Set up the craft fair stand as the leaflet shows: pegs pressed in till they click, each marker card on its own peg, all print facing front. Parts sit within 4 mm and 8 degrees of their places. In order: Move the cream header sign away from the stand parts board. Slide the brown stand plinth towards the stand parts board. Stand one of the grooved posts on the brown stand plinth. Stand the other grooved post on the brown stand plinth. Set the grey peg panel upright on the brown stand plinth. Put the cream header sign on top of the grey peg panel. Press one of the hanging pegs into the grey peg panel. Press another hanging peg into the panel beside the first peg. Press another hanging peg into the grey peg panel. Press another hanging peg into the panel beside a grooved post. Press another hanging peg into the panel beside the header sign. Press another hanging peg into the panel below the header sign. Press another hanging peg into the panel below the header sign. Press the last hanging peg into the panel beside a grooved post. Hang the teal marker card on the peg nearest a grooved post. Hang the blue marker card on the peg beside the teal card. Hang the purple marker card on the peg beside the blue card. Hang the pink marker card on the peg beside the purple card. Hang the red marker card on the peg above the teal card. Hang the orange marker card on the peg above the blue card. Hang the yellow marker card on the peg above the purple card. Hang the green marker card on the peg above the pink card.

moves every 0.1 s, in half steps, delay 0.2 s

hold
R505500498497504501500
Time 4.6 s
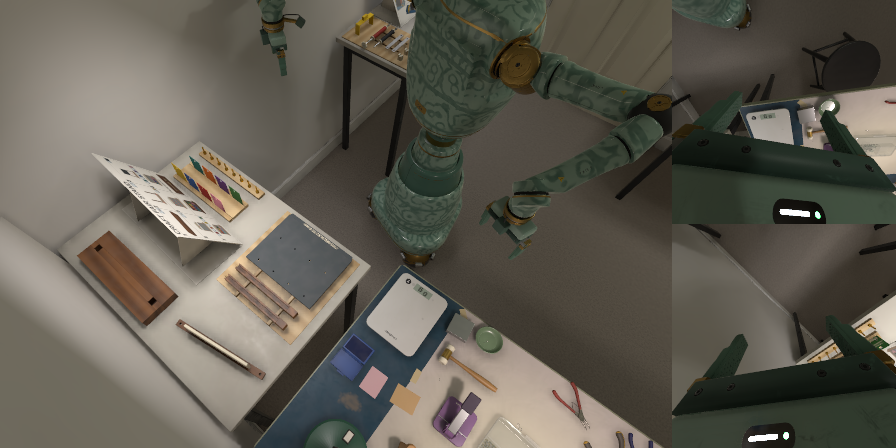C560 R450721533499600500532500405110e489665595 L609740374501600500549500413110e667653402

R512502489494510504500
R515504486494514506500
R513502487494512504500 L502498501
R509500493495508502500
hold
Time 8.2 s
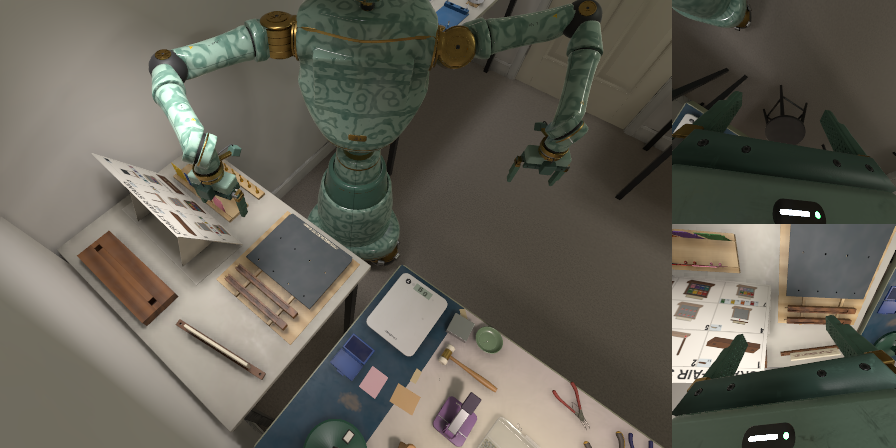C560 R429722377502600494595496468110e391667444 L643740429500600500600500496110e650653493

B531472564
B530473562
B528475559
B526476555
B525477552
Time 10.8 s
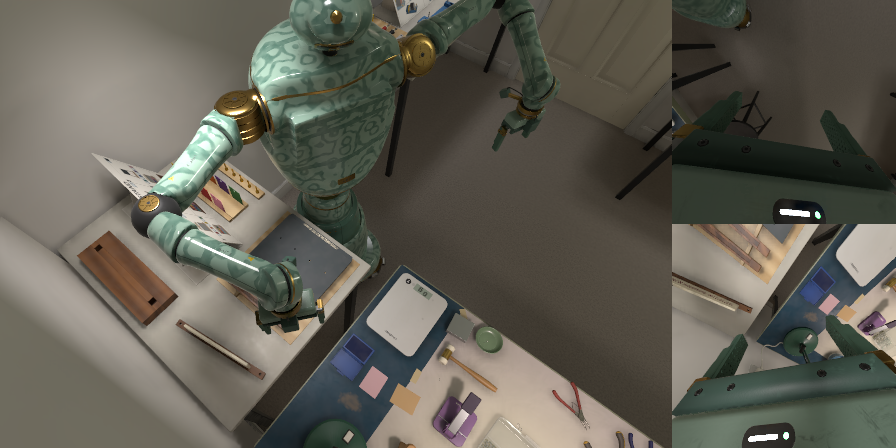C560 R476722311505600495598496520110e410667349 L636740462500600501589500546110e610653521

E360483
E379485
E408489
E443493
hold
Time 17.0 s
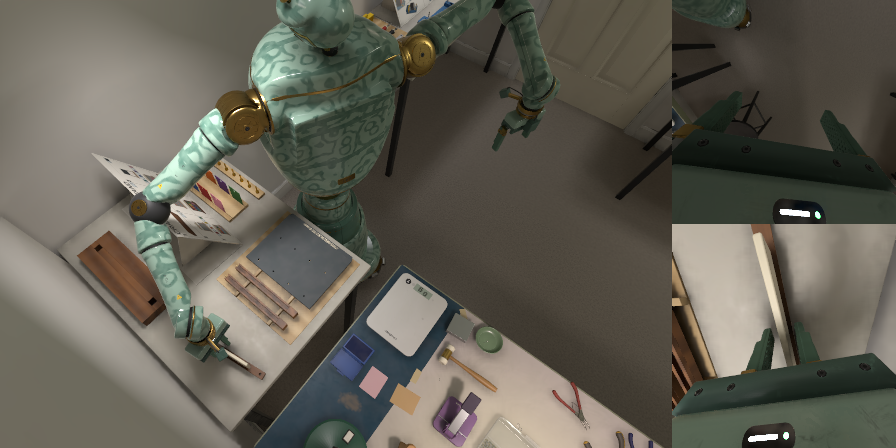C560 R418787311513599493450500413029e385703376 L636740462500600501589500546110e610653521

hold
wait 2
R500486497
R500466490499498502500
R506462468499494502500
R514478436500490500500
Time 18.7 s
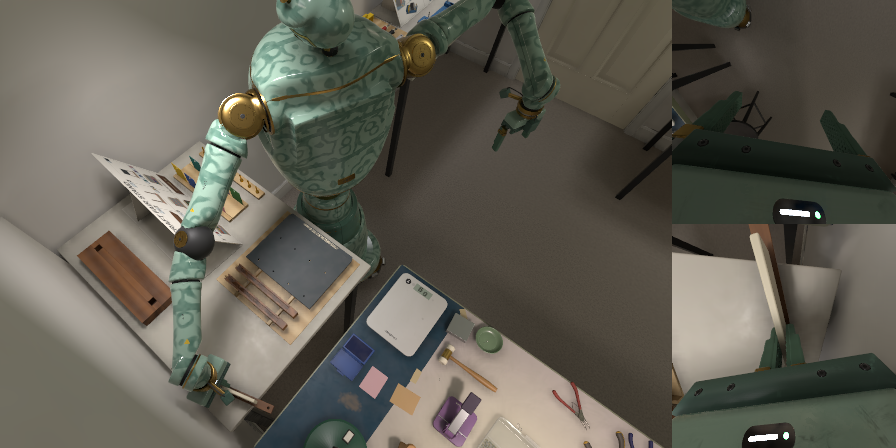C560 R424787286513599495464500407008e414708357 L636740462500600501589500546110e610653521

hold
R500500500500500500540
R500500500500500500540
R500500500498500499540
R500498500498500499518
hold
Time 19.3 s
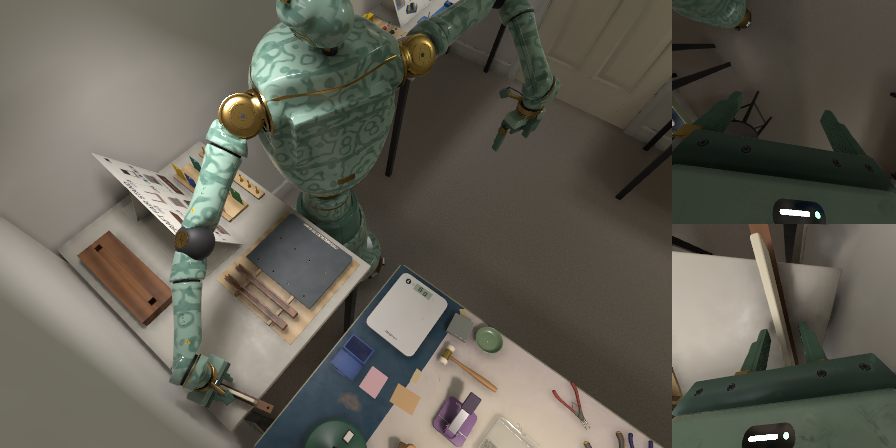C560 R424788286514599495464500407062e414708357 L636740462500600501589500546110e610653521

hold
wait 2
R499486502
R500458503
R495438506502500501500
R489430514
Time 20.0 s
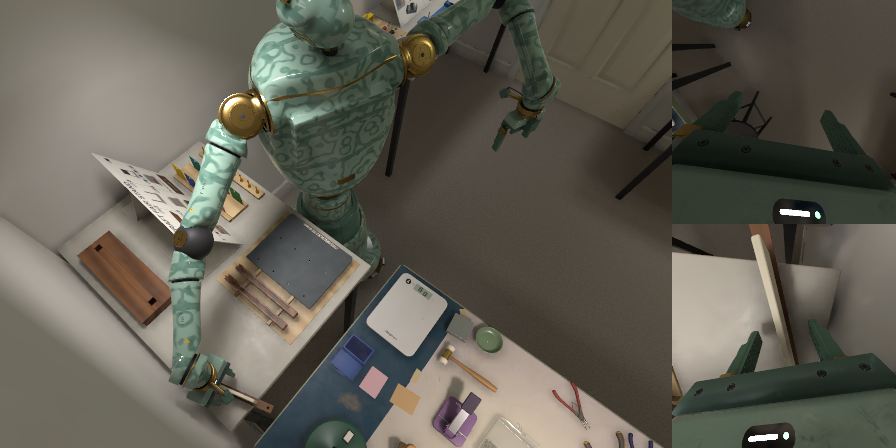C560 R424785286514599494464500407066e410706358 L636740462500600501589500546110e610653521

R474442525502502504500
R453468544505504507500
R438490555506506508500e440484538
R433498559506506508500e443482541
R432500560508504509500e447474539
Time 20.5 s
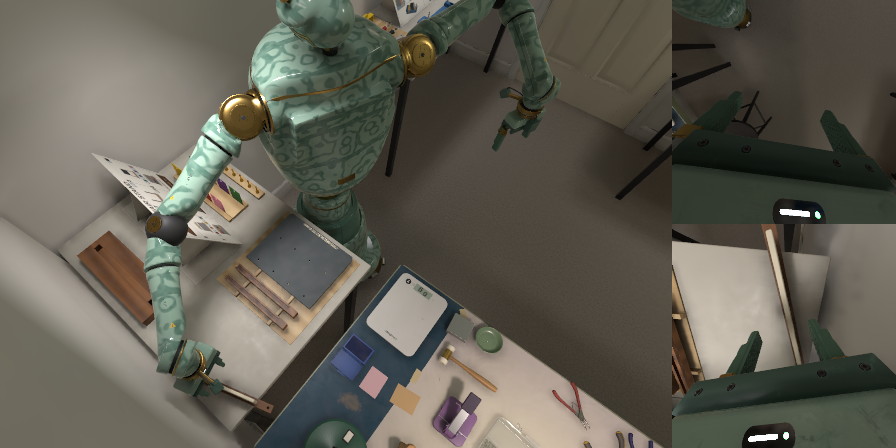C560 R416772293509600496462500408066e394700365 L636740462500600501589500546110e610653521

R433500559507504511500e451466534
R433500559507506511500e454462537
R432500560506506508500
R433500559506506508500
R435500560507506511500
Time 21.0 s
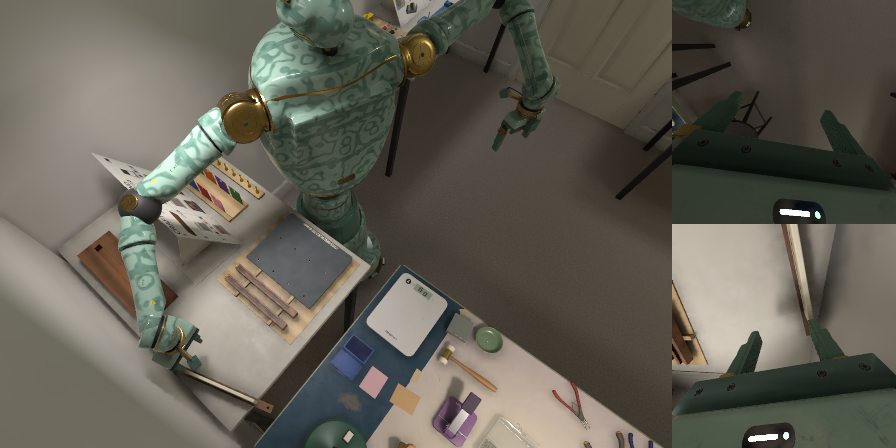C560 R398772308500600501457501410066e380690375 L636740462500600501589500546110e610653521

R435500560507506511500
R432498560505506509500
R430498559505504509500
R432500560508504509500
R433500559508506509500
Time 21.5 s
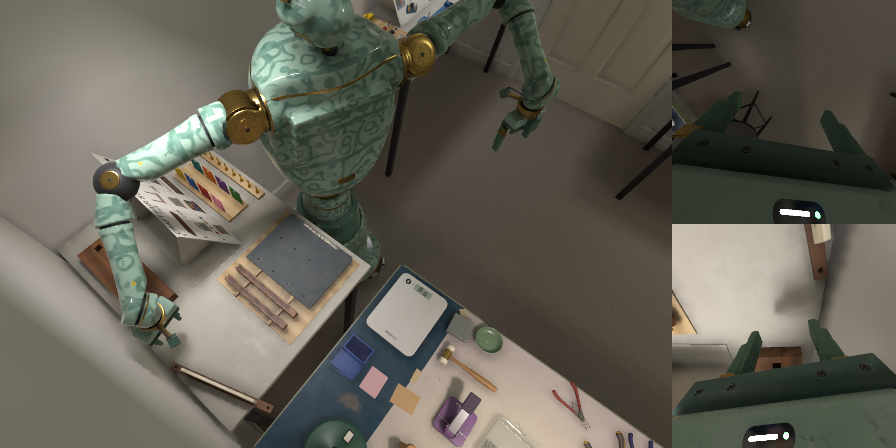C560 R380772324491599506453500412066e374674380 L636740462500600501589500546110e610653521

R432498558505506509500
R433498559505506509500
R433498562507506511500
R433498559507506511500
R433500559505506509500
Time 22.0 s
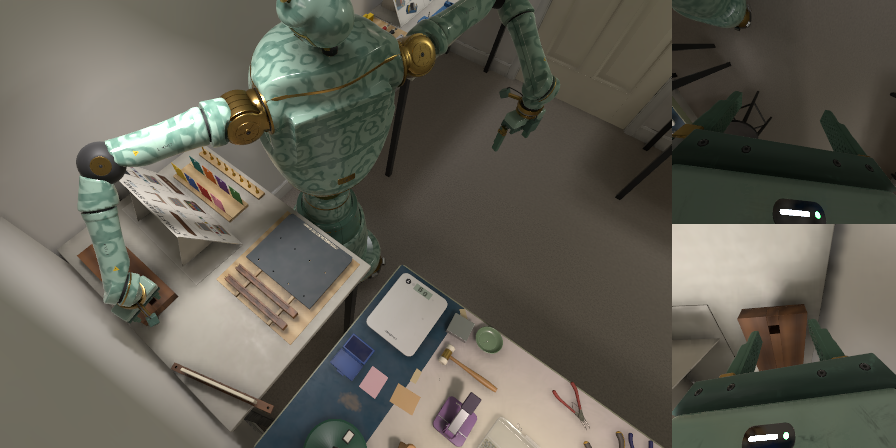C560 R361772340482598512448501414066e374662381 L636740462500600501589500546110e610653521

R433500559505504509500
R433498559505504509500
R432498558505506512500
R433498559507506511500
R433498559505506509500
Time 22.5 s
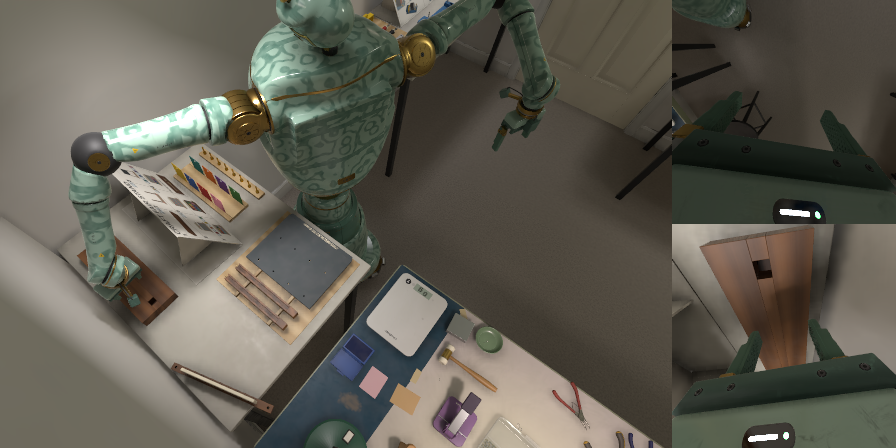C560 R343772356474595517444500417066e374659383 L636740462500600501589500546110e610653521

R433498559505504509500
R433500559505504509500
R435500560505506512500
R433498559505506512500
R433496559505504509500
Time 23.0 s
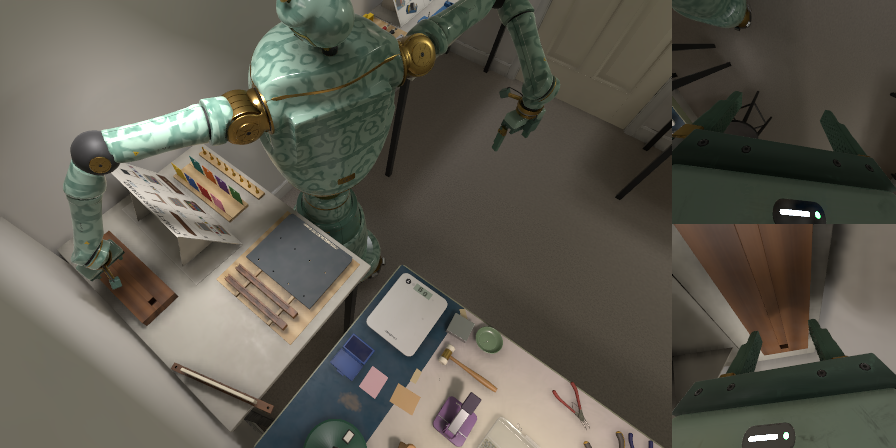C560 R325772372467591524440499420066e373661384 L636740462500600501589500546110e610653521

R434498557505504509500
R434498557507506511500
R444498549505504509500
R461498535502502507500
R475500521502502504500
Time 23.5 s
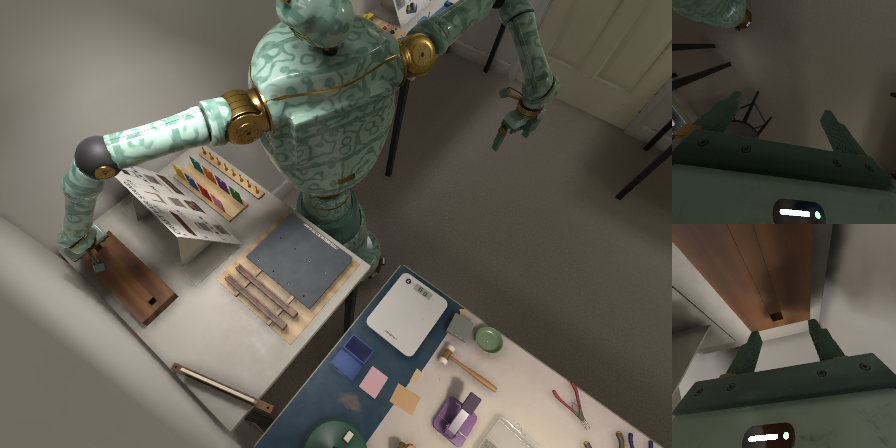C560 R307772387460586530437498423066e371667385 L636740462500600501589500546110e610653521

R484498513502502504500
R491500508
R496500505
hold
hold
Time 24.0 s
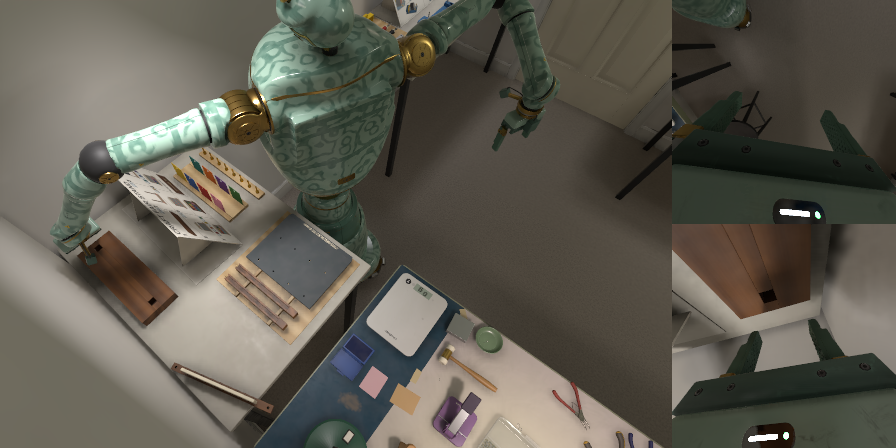C560 R302772392457585532436496423066e371670386 L636740462500600501589500546110e610653521

hold
hold
R489518507
R480534512500498500500
R477544515500496500500
R477544515500496500500
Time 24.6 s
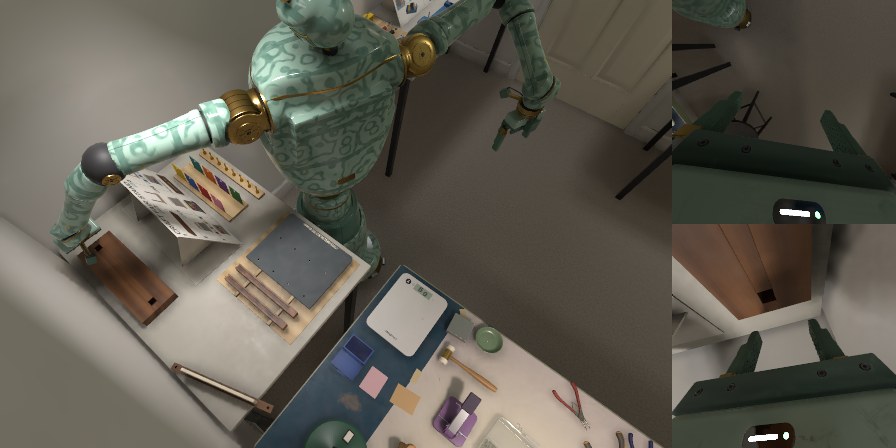C560 R300776393457585532436496423066e371675386 L636740462500600501589500546110e610653521

R476544514500496500500
R477542512500496500500
R488532505
R501520498
R514508486499498502500
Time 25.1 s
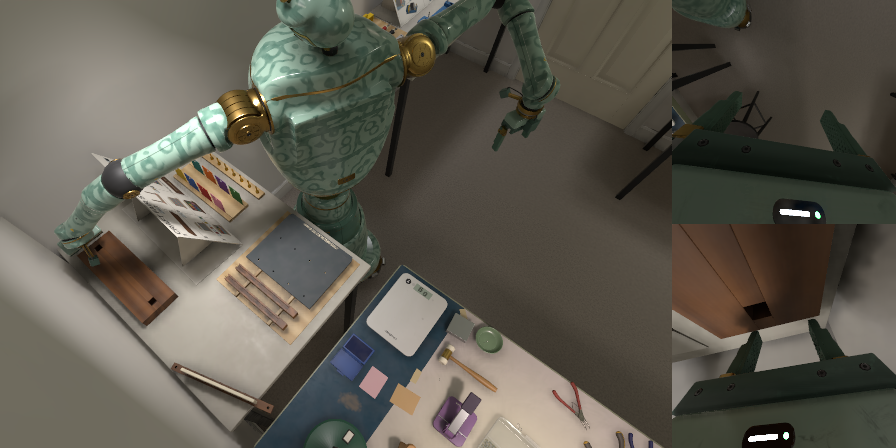C560 R295787397457585531438497422066e372692390 L636740462500600501589500546110e610653521

R528502476500496500500
R539502465500496500500
R548502457500496500500
R554502454498496499500
R555504452500496497500
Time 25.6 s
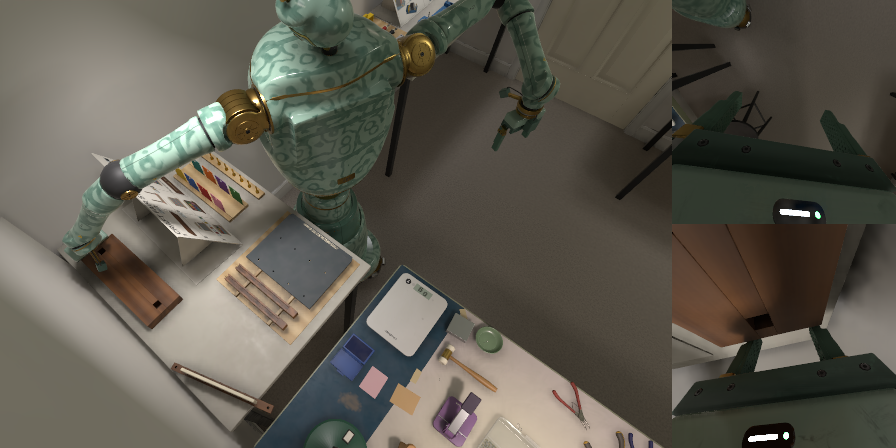C560 R301788390455584529441496420066e372686386 L636740462500600501589499546110e610653521

R558506449500496497500
R554506451500494497500
R557508446498494496500
R559508448500494497500
R555508449
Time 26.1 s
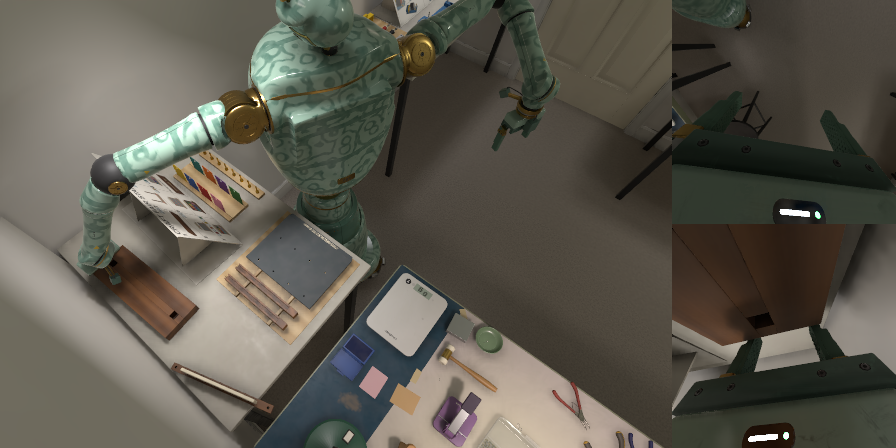C560 R314787377454584527445497417066e372679385 L636740463500600501589499546110e610653521

R554510451500494497500
R556510451
R561510452500494497500
R568510452
R568508458500496497500
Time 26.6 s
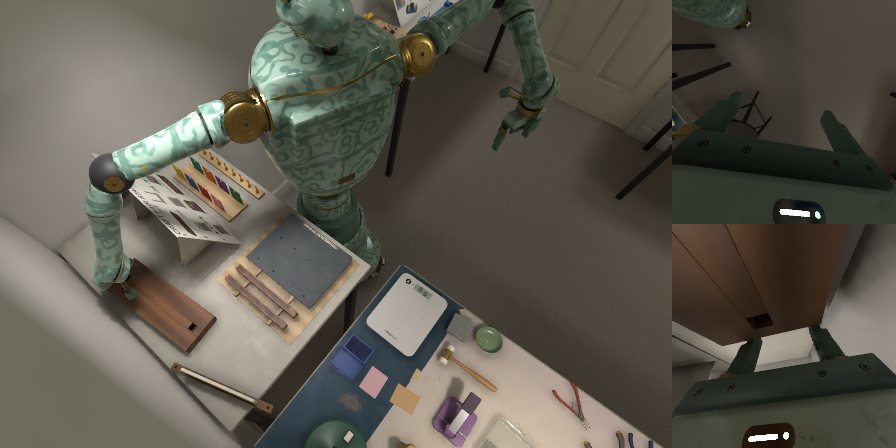C560 R328787365452584525448497414066e373678383 L636740463500600501589500546110e610653521

R577510457
R578510458
R580510460500496497500
R576510462
R576510462
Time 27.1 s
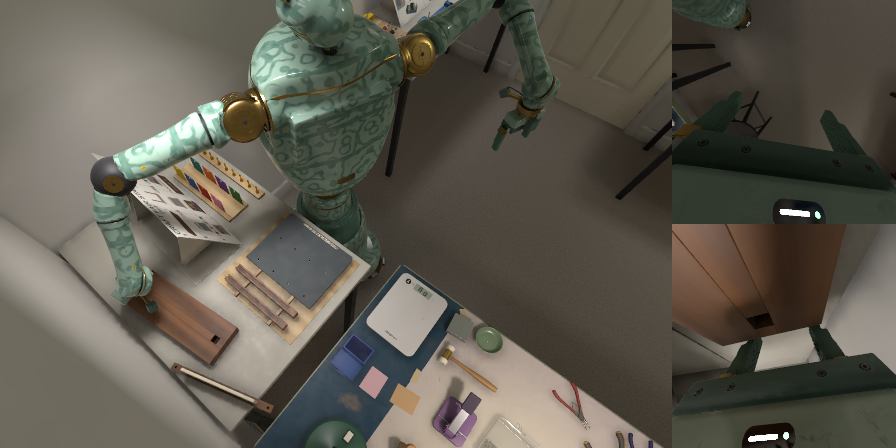C560 R345787356451584524450496413066e374679381 L636740463500600501589500546110e610653521

R577510460
R576510462500496497500
R576510462
R575510463501496496500
R572510463501496496500e523522475
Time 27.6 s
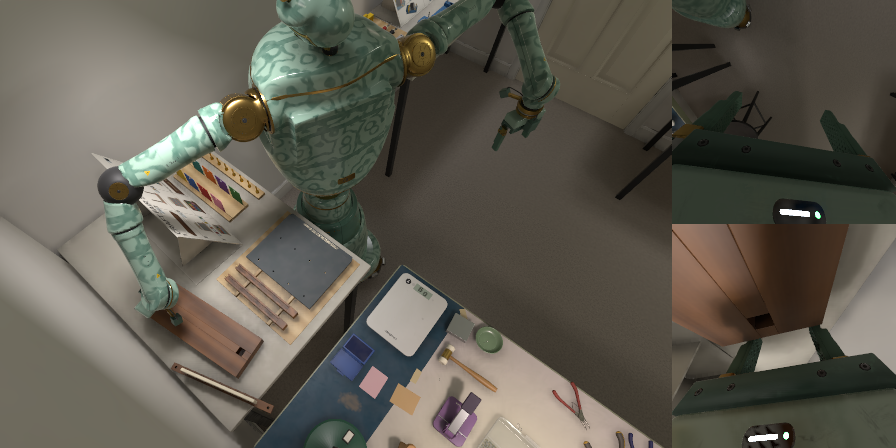C560 R365787345451584523452496413066e377684378 L636740463500600501589500546110e610653521

R561510470e522518477
R546510479
R530510486
R522510489
R518510491
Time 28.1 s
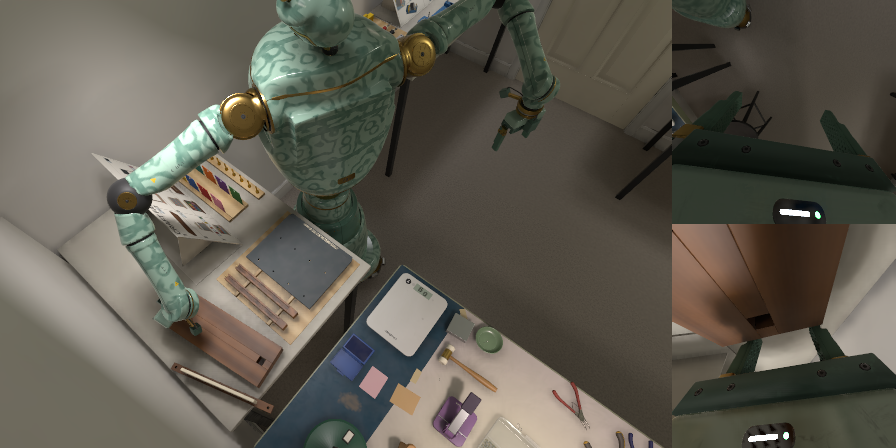C560 R375787341451584523452496412066e381687373 L636740463500600501589500546110e610653521

R518510491
hold
hold
hold
hold
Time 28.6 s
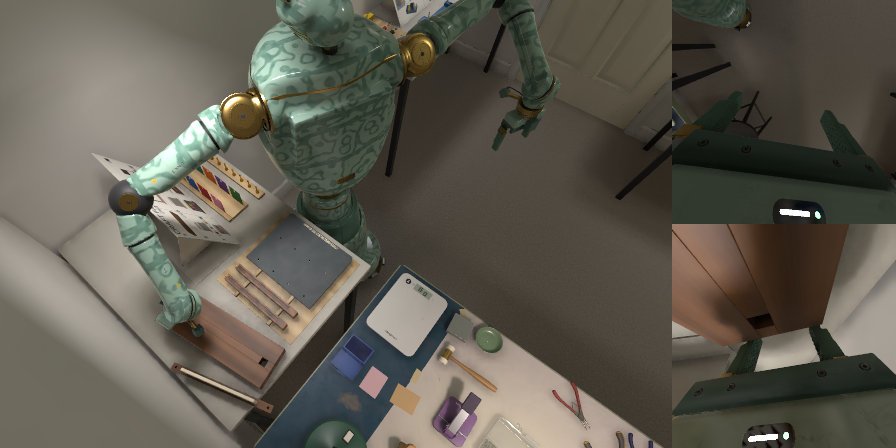C560 R376787340451584523452496412066e381688373 L636740463500600501589500546110e610653521

R510486498501496496500
R510458498
R507428498500500497500
R512418495500506497500
R533432476500514497500
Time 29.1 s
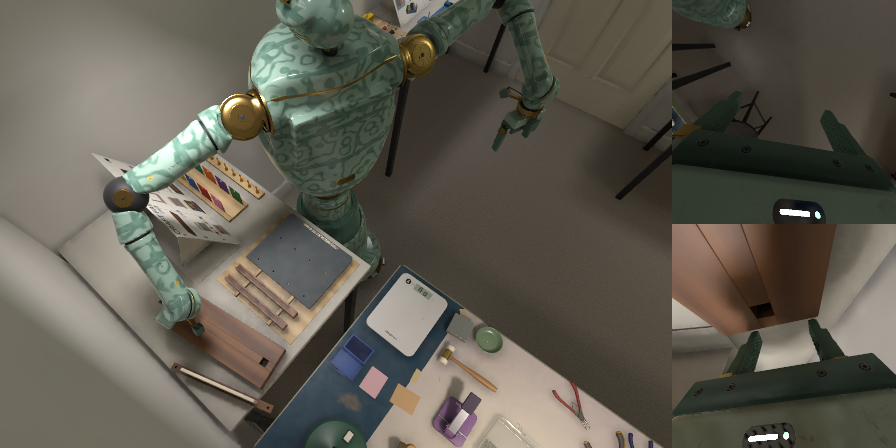C560 R378779339452585522454497411066e378682375 L636740462500600501588499547110e610653521

R555452455500524497500
R567466444500528497500
R568468442500528497500
R567468444500528497500
R568470442497528497500
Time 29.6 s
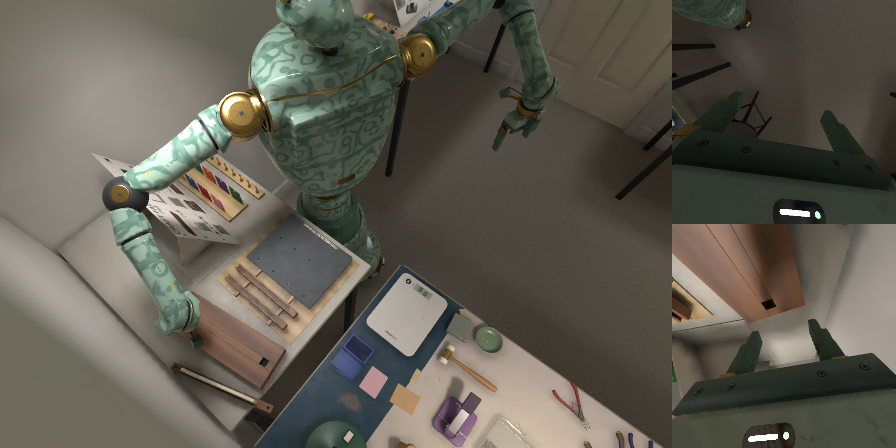C560 R393764327461587531435498424066e383684370 L636740462500600501589499546110e610653521

R566472446497526497500
R558474452498524499500
R545480462498518499500
R532486474498512499500
R516492487498508499500
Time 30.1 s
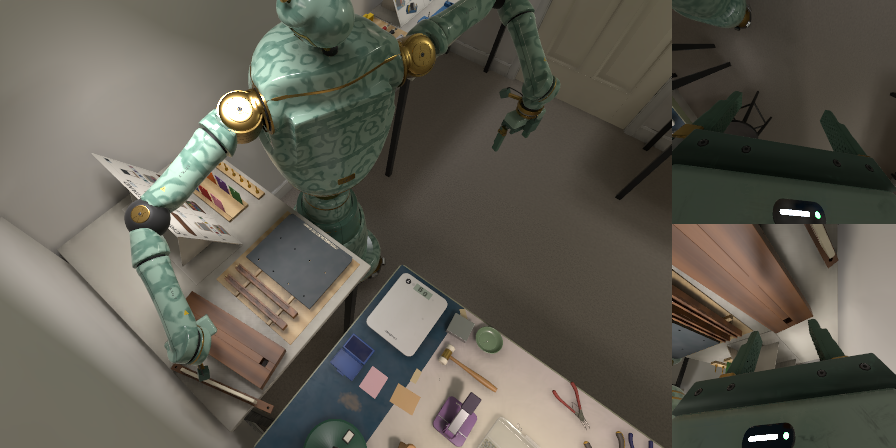C560 R408758314471588537420498440066e396687359 L636740462500600501589499546110e610653521

hold
hold
hold
B502504493
R500500500 B506511479
B511518464
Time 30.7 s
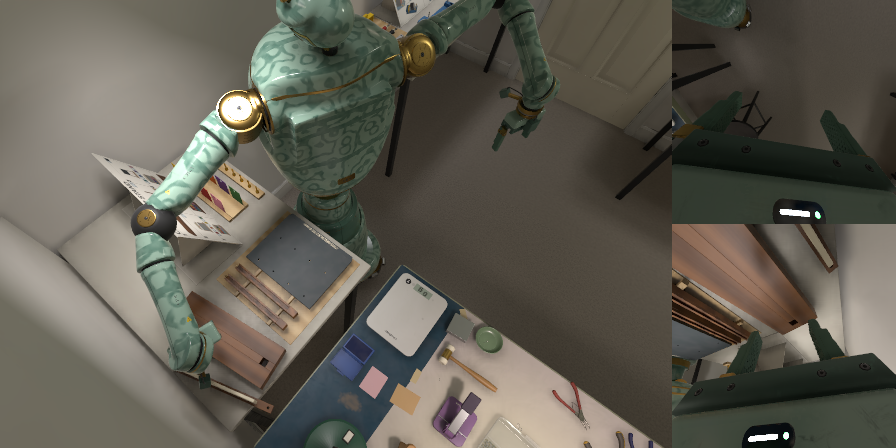C560 R410757313472588537418499442066e398687358 L636740462500600501589499546110e611653520

B515524451
B518530441
B520533433
B522535428
B522536427
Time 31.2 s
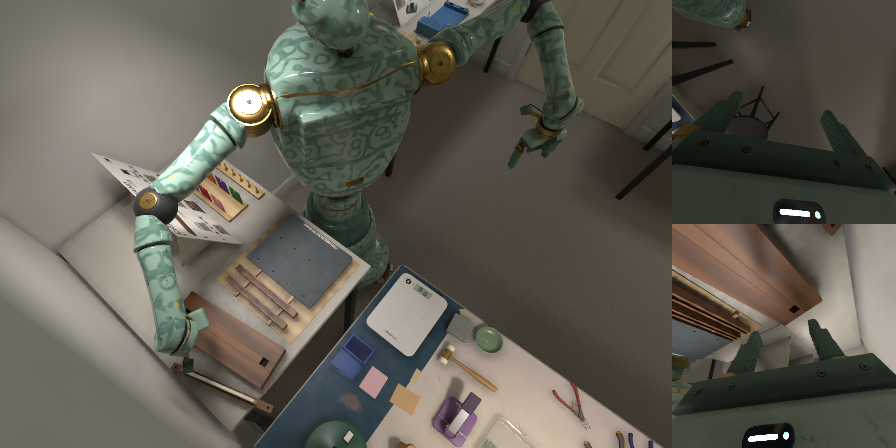C560 R400757327479588542410499457066e396687375 L649740436500600501595499531110e636653494

B522535429
B520532436
B517528444
B513522456
B509516470
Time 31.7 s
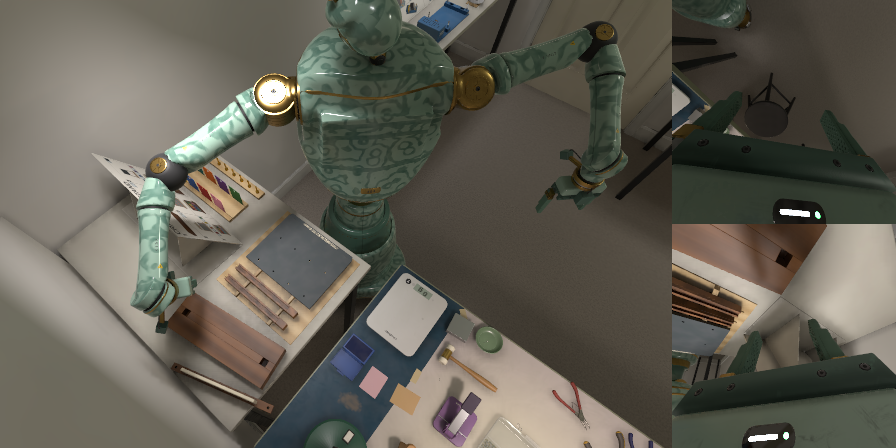C560 R391757351490588546402498481066e399687398 L659740393500600501600500505110e660653453

B504508485
hold
hold
hold
hold
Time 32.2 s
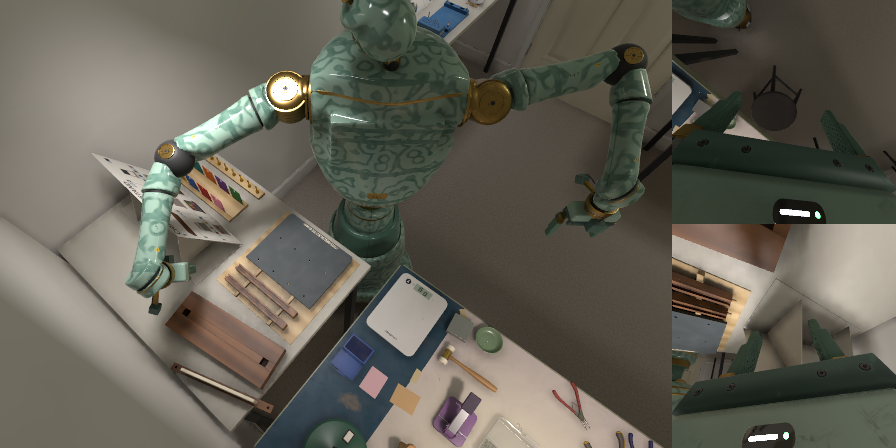C560 R389757359494588546401498489066e400687403 L659740380500600501600500498110e665653443

hold
hold
hold
hold
hold
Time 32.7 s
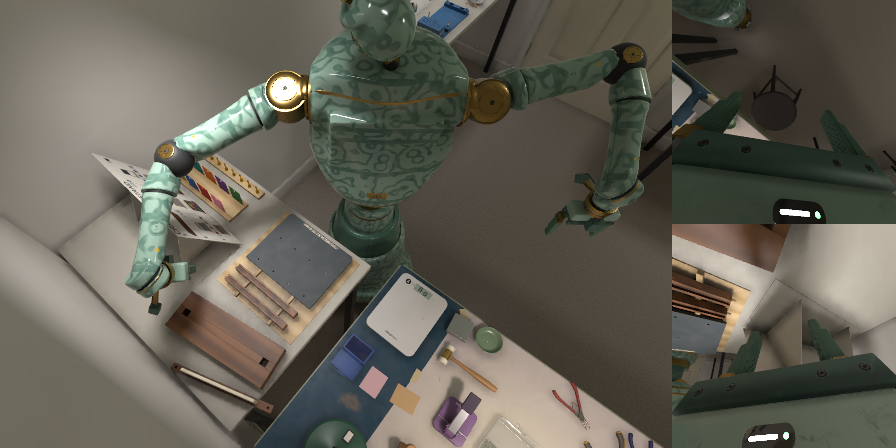C560 R389757359493588546401498489066e400687403 L659740380500600501600500498110e665653444

E504500
E524502
E555504
E587507
E608508
E609508
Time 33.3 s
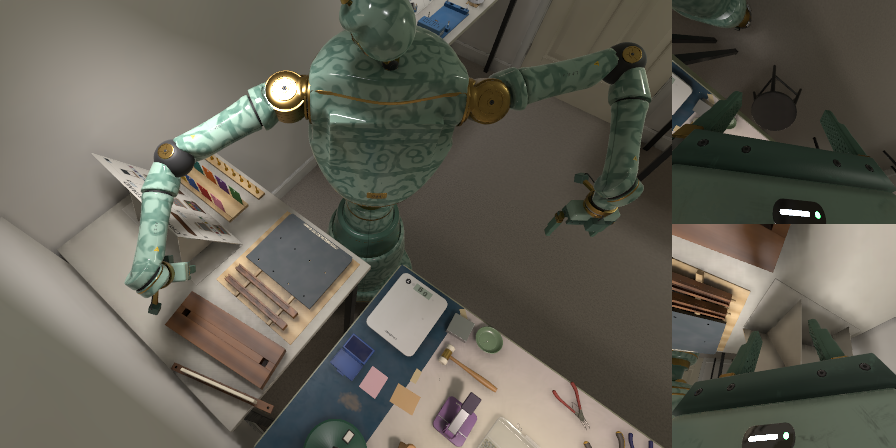C560 R389757359493588546401498489066e400687403 L659740380501600501600500498110e665653444

E591507
E558504
hold
hold
hold
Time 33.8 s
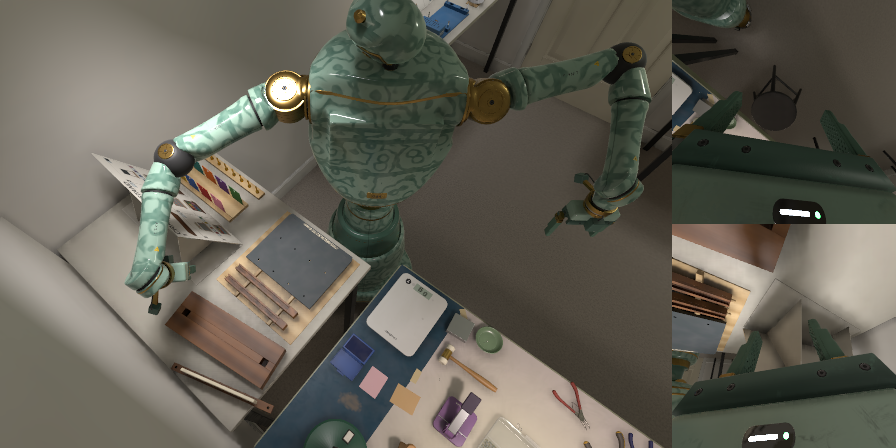C560 R389757359493588546401498489066e400687403 L659740380500600501600500498110e665653444

hold
hold
hold
R510480499490496498467
R521460496482492498500
R530442497473490498500
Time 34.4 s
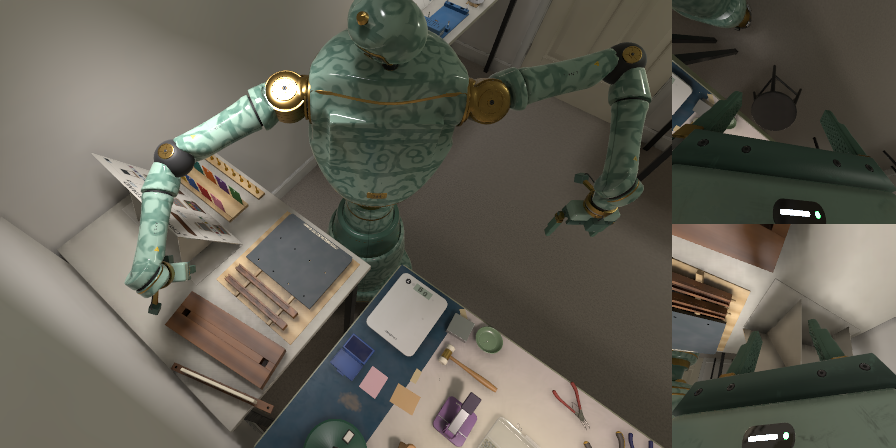C560 R390756358493590544401499488066e399686404 L659740380500600501600500498110e665653444

R534432496469488496500
R537428496466488496500
R538430494466488496500
R539434491468486495500
R540440490469486493500
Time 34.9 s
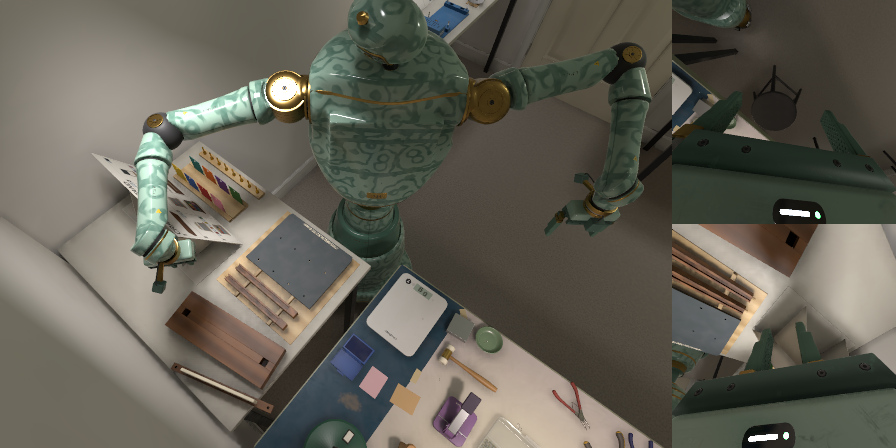C560 R399736356492599512403495476033e392678420 L659740380500600501600500498110e665653444

R541452489471486492500
R544466486469484490500
R547482483471482489500
R550498483472482488500
R553514478472480485500
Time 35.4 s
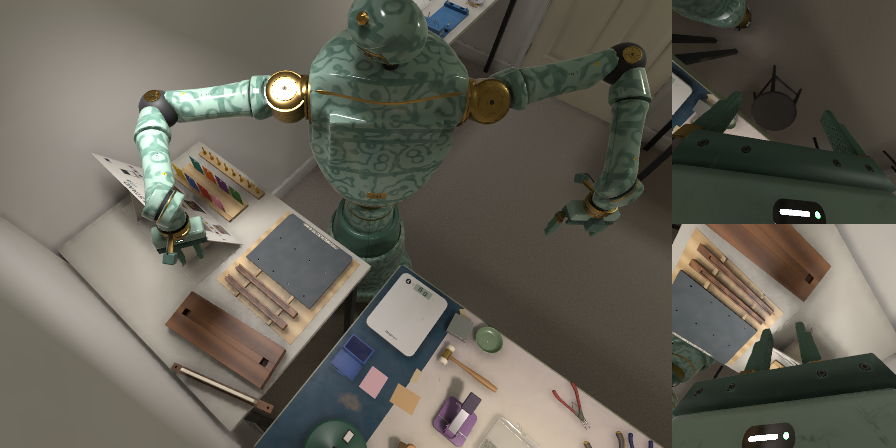C560 R411727353500599484407494463033e390672431 L659740380500600501600500498110e665653444

R555528476475478482500
R556544475477478481500
R556558475477478481500
R558568474479476481500
R558574474479474481500
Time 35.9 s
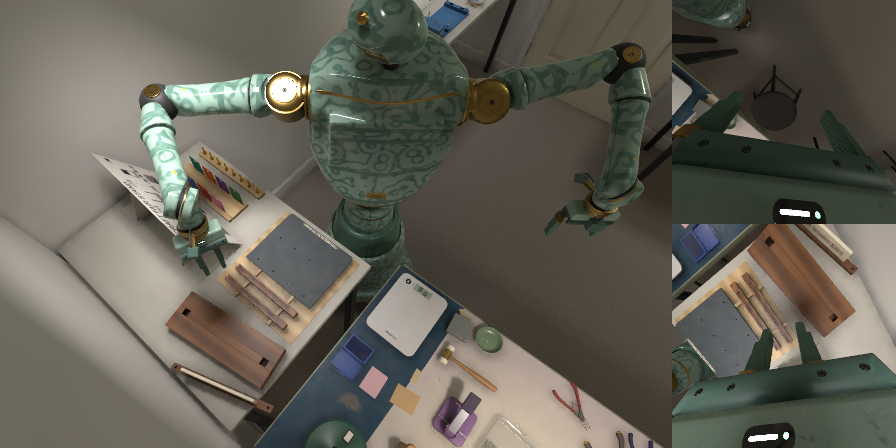C560 R427738346520591465416498446033e390673433 L659740380500600501600500498110e665653444

R559576472479476481500
R558576474481476482500
R555578474481476482500
R552580476481476482500
R540580482485482487500
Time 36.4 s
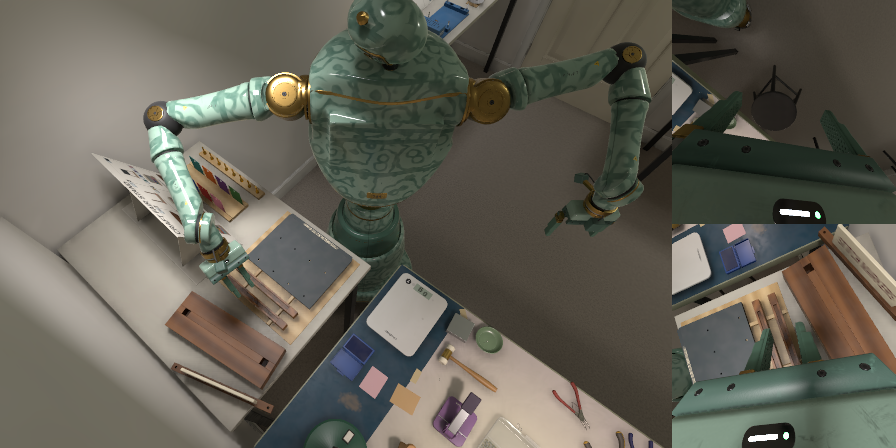C560 R441756340542581459429501429033e392682425 L659740380500600501600500498110e665653444

R527578488492488491500
R514562495496494496500
R503540497
R500524500
R500514500
